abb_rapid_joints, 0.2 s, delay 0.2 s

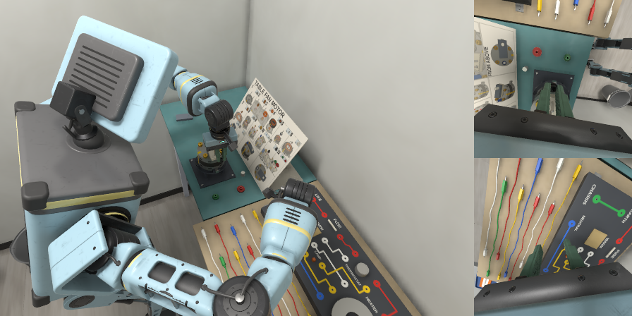R joints 139 58 -118 100 -77 84 -83, 497 -356 1013, -1 -1 -100, 86 52 -1, 42. L joints 127 13 -96 94 103 -85 158, 464 1 1027, 1 -1 -100, -98 20 -1, 11. Torso joints 439. Base. Camera 158 -608 1794, 35 56 -75, 87 -50 3
T_ROB_R: MoveAbsJ [139.5,57.6,-117.6,99.8,-77.1,83.8,-83.1], vmax, fine, tool0;
T_ROB_R: g_MoveTo 41.7;
T_ROB_L: MoveAbsJ [126.7,13.3,-96.4,93.7,102.6,-85.3,157.9], vmax, fine, tool0;
T_ROB_L: g_MoveTo 11.3;
Set_torso [438.9];
Set_base [0.0,0.0,0.0];

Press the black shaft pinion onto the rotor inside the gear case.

T_ROB_R: MoveAbsJ [139.6,57.7,-117.6,99.8,-77.1,83.9,-83.1], vmax, fine, tool0;
T_ROB_L: MoveAbsJ [129.6,26.5,-94.1,100.5,105.0,-90.0,154.6], vmax, fine, tool0;
T_ROB_L: g_MoveTo 0.0;
Set_torso [438.0];
